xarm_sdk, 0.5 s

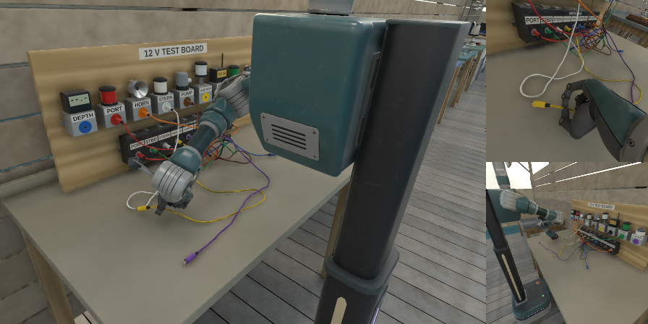R 420 82 25, 36 17 -92, 42 -91 0, 0, tips 20 37 107, 25 51 108, 6 45 62, -10 43 55, -22 42 51. Base. Camera -192 498 557, 56 -69 -46, -76 -65 5
arm.set_servo_cartesian([419.8, 81.9, 25.3, -179.8, -23.2, 24.8])
arm.set_gripper_position(0)
arm.move_thumb(19.9, 37.0, 106.8)
arm.move_index(25.0, 50.6, 108.4)
arm.move_middle(6.3, 45.2, 62.5)
arm.move_ring(-9.9, 42.9, 55.4)
arm.move_little(-21.8, 41.7, 50.9)
base.move(0.0, 0.0, 0.0)

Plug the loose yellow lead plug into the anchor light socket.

arm.set_servo_cartesian([392.2, 77.4, 1.0, -179.8, -23.1, 24.8])
arm.set_gripper_position(5)
arm.move_thumb(18.7, 44.8, 103.2)
arm.move_index(21.2, 44.4, 103.8)
arm.move_middle(6.3, 44.4, 63.1)
arm.move_ring(-10.2, 42.8, 55.5)
arm.move_little(-21.4, 41.7, 51.0)
base.move(0.1, -0.2, 0.0)
